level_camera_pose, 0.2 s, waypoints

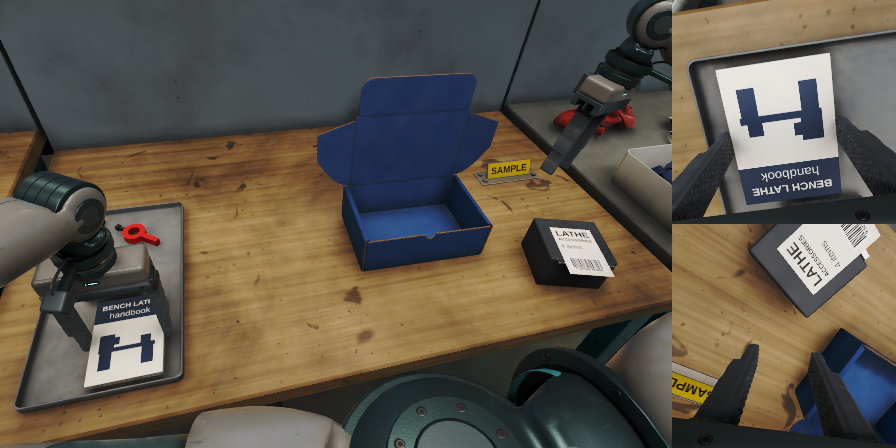R 440 441 655, -20 98 -4, -77 -18 -61, 52. L -291 587 358, 0 100 1, -97 0 -26, 104. Base. Camera 612, 4 69 73, 100 -5 0
R610610414480598496423482439052 L427647340500600501403500474104 B500500500

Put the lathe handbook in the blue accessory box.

R610610414481598496423482439052 L428631340499600500403499474099
